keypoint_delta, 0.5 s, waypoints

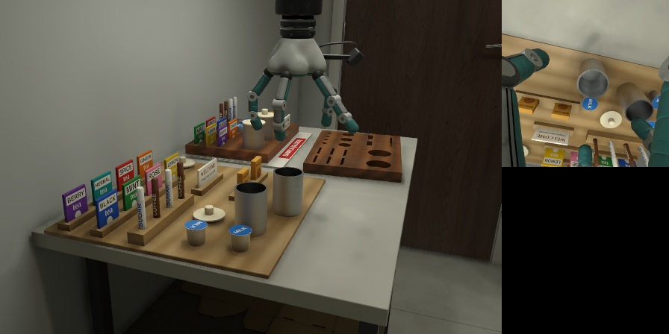R 79 201 820, 1 100 1, -88 1 -48, 116, tips 0 -70 147, 113 -37 129, 38 52 147, -38 52 147, -113 -37 129. Base. Camera 1174, 0 33 95, 100 -1 0

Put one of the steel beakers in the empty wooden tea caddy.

R429545413480501445518499554t500515500i500500500m488483500r512483500l500500500 B500500500
